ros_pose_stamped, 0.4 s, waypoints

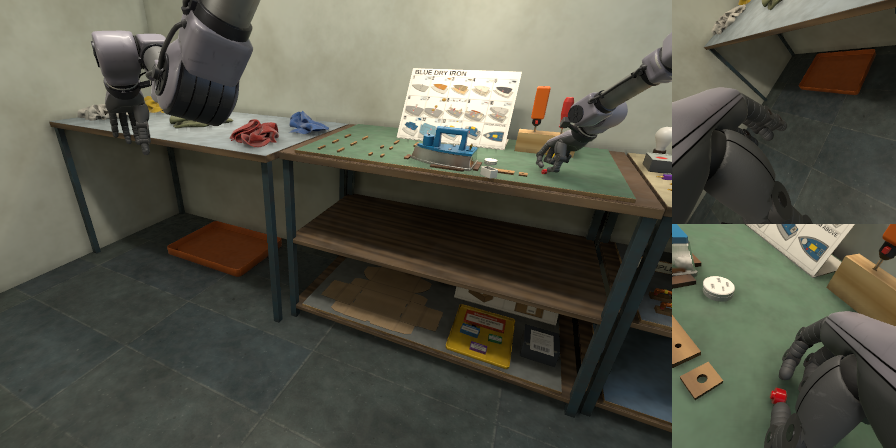R 285 -640 803, 10 21 -97, 87 -50 -2, 11, tips 15 28 108, 22 65 109, 5 43 74, -11 40 66, -27 38 60. L 592 425 930, 0 0 -100, -100 0 0, 96, tips 15 12 123, 26 -105 124, 5 -106 125, -16 -106 122, -40 -102 103. Base. Camera -384 433 1141, 80 -42 -43, -47 -88 1
right_pose: {position: {x: 0.2851, y: -0.6403, z: 0.8027}, orientation: {x: -0.861, y: -0.496, z: -0.097, w: 0.066}}
right_gripper: {position: 0.0114}
right_thumb: {thumb_x: 0.0152, thumb_y: 0.0276, thumb_z: 0.1084}
right_index: {index_x: 0.0225, index_y: 0.0647, index_z: 0.1094}
right_middle: {middle_x: 0.0050, middle_y: 0.0434, middle_z: 0.0739}
right_ring: {ring_x: -0.0113, ring_y: 0.0400, ring_z: 0.0659}
right_little: {little_x: -0.0271, little_y: 0.0377, little_z: 0.0597}
left_pose: {position: {x: 0.5923, y: 0.4249, z: 0.9300}, orientation: {x: -0.707, y: 0.707, z: 0.000, w: 0.000}}
left_gripper: {position: 0.0960}
left_thumb: {thumb_x: 0.0150, thumb_y: 0.0120, thumb_z: 0.1231}
left_index: {index_x: 0.0259, index_y: -0.1054, index_z: 0.1244}
left_middle: {middle_x: 0.0050, middle_y: -0.1062, middle_z: 0.1253}
left_ring: {ring_x: -0.0161, ring_y: -0.1063, ring_z: 0.1217}
left_little: {little_x: -0.0397, little_y: -0.1020, little_z: 0.1032}
base: {forward: 0.0000, left: 0.0000, turn_left: 0.000}

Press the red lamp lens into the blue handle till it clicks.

right_pose: {position: {x: 0.2852, y: -0.6388, z: 0.8006}, orientation: {x: -0.852, y: -0.485, z: -0.151, w: 0.124}}
right_gripper: {position: 0.0112}
right_thumb: {thumb_x: 0.0153, thumb_y: 0.0277, thumb_z: 0.1084}
right_index: {index_x: 0.0221, index_y: 0.0644, index_z: 0.1094}
right_middle: {middle_x: 0.0050, middle_y: 0.0435, middle_z: 0.0736}
right_ring: {ring_x: -0.0113, ring_y: 0.0400, ring_z: 0.0660}
left_pose: {position: {x: 0.5925, y: 0.4246, z: 0.9300}, orientation: {x: -0.707, y: 0.707, z: 0.000, w: 0.000}}
